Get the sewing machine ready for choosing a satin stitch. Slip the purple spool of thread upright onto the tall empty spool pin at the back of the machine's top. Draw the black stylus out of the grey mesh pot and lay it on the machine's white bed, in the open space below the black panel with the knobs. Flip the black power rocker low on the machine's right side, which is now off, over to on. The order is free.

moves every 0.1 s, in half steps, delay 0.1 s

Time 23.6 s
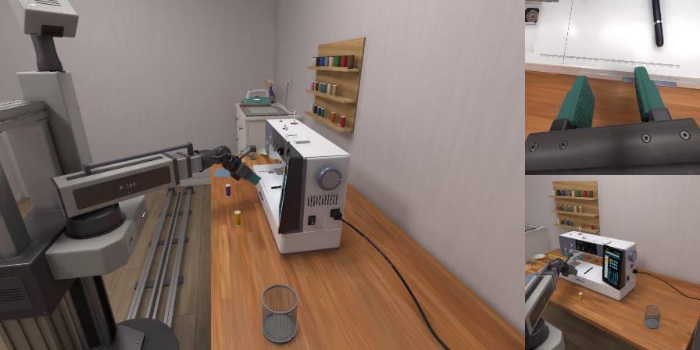C522 R487617525567569529541499409048e435584495

R392538569489498534500
R404536558488500532500
R419530548488500528500
R442520532490500521500
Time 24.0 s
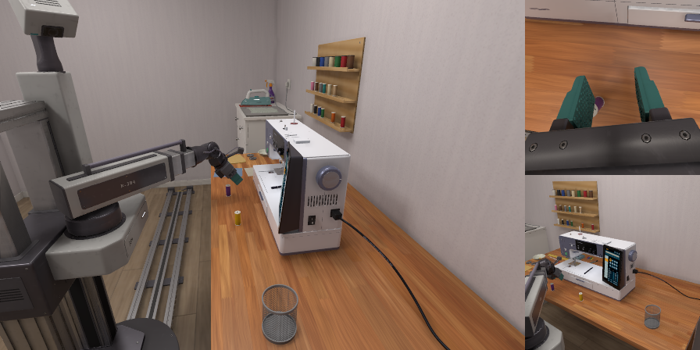C522 R467624537552582524541500409048e427584506

R463514520493500514500
R479508512497500509500
R488506508
R493504505499500503500
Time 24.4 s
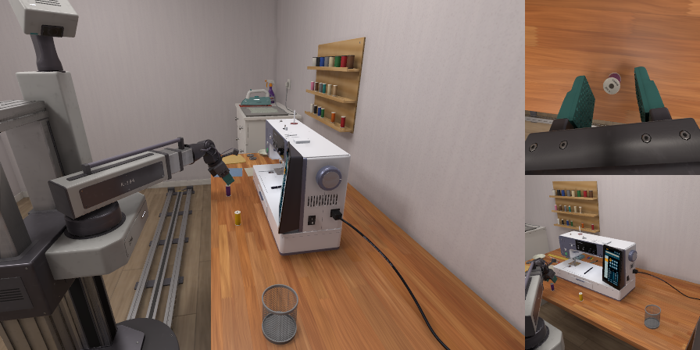C522 R460626541545587520541500409048e425584510

hold
hold
hold
R503504501497500507500
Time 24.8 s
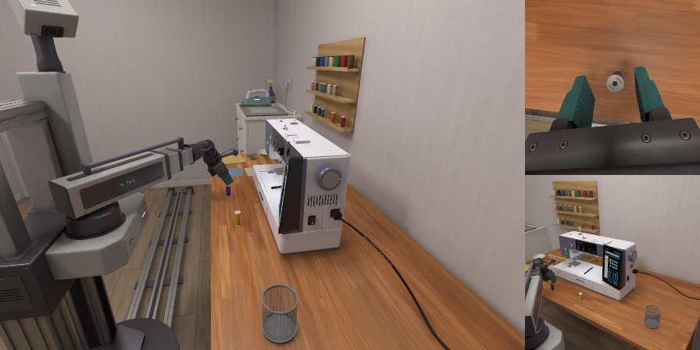C522 R460627542544587520541500409048e425584511

R504512499493500514500
R506518501490500524500
R504522499486500529500
R500520500485500532500
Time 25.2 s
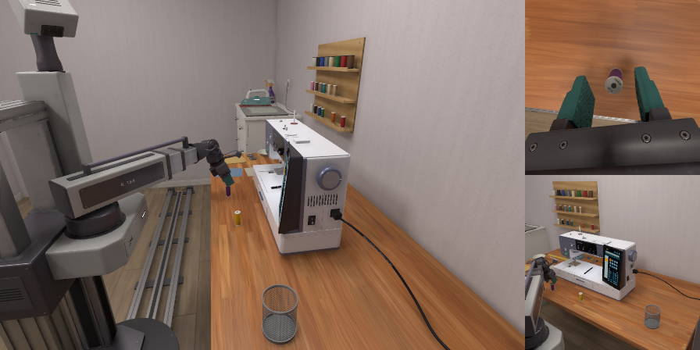C522 R460630542532594515541500409048e431584514

R499516498486500529500
R496512498490500524500
R497508499492500517500
R497504499493500512500
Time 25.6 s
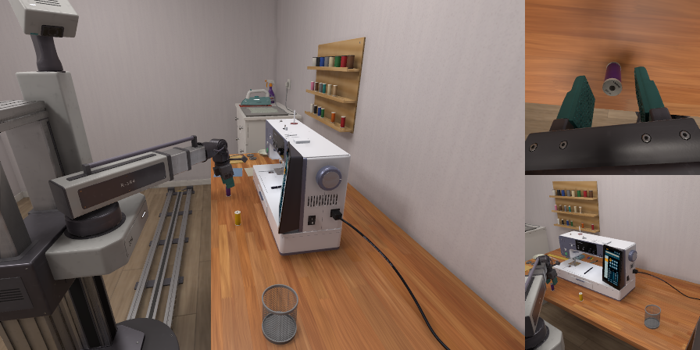C522 R460632541516598508541500409048e438584517

R500502500496500508500
hold
hold
hold
